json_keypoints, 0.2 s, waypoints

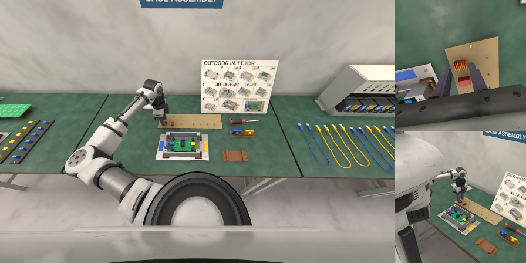R 728 192 45, 0 0 -100, 100 -1 0, 35. Base. Head 0 55. Camera 242 0 630, 57 0 -82, 0 -100 0
{"arm": {"points": [727.6, 192.3, 164.7, 700.7, 192.6, 44.6, 755.5, 191.9, 44.8]}, "base": [0.0, 0.0, 0.000], "head": [0.001, 0.960]}

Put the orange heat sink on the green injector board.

{"arm": {"points": [727.9, 192.3, 157.0, 701.1, 192.7, 36.9, 755.9, 191.9, 37.2]}, "base": [0.0, -0.1, 0.000], "head": [-0.001, 0.959]}
